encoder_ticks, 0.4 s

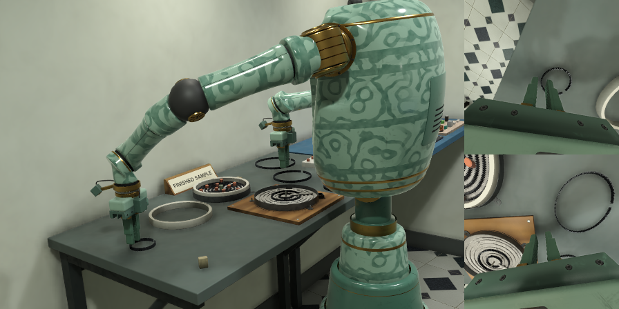R joints 44 48 -65 112 90 -108 91, 372 -224 84, -2 0 -100, 1 -100 0, 17. L joints 77 44 -112 57 116 -64 39, 517 412 38, 1 0 -100, 15 -99 0, 16. Torso joints 409. Base. Camera -381 1354 551, 51 -83 -23, -86 -51 -7
2543,2589,1307,3324,3069,823,3087,17,2928,2545,768,2696,3369,1322,2487,16,409,0,0,2048

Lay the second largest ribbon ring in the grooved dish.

2493,2605,1330,3227,2999,927,2870,17,2928,2545,768,2696,3369,1322,2487,16,409,0,0,2048
